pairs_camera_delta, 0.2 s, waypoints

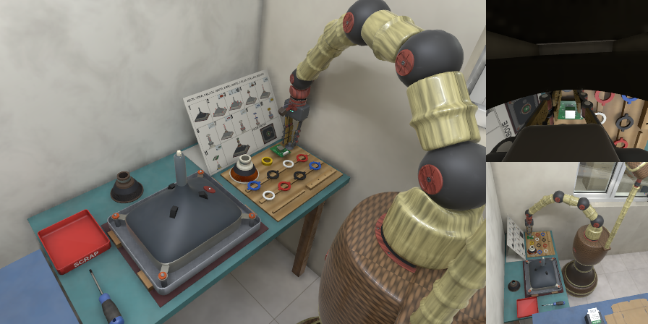R 199 -90 1389, -5 77 63, 67 50 -55, 26. Base. Camera 834, 5 -77 -63

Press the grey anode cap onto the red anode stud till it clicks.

position x=-1 y=+4 z=+3 rotation rx=+0.2 ry=+0.0 rz=+0.0 | base forward=+0 left=+0 turn_left=+0.0
